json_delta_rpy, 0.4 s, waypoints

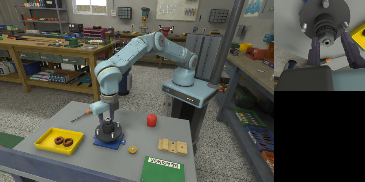R 753 51 123, 1 0 -100, 100 -4 1, 37. Camera 1024 470 505, -63 -63 -46, -72 70 3

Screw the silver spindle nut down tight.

{"arm": {"position": {"x": 0.9, "y": -0.8, "z": -0.5}, "rotation": {"roll": 0.0, "pitch": 0.0, "yaw": -0.4}, "grip": 0.00}}
